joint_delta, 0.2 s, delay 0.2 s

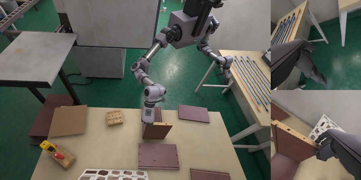R joints 16 56 94 36 -77 35, 515 -615 1025, 0 0 -100, 84 -54 0, 0, tips 13 43 121, 22 68 124, 5 45 62, -12 43 55, -28 40 51. L joints -20 24 126 14 -80 21, 338 354 828, -21 -3 -98, -97 -13 21, 96, tips 15 12 123, 26 -103 125, 5 -106 125, -16 -106 122, -40 -102 103. Torso joints 473. Base. Camera 796 -880 1855, -54 29 -79, 43 90 3

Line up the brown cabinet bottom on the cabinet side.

R529478504484469487500t511540470i496440454m500500500r500499501l500501500 L502497499499500498500t500500500i500498499m500500500r500500500l500500500 B500500500
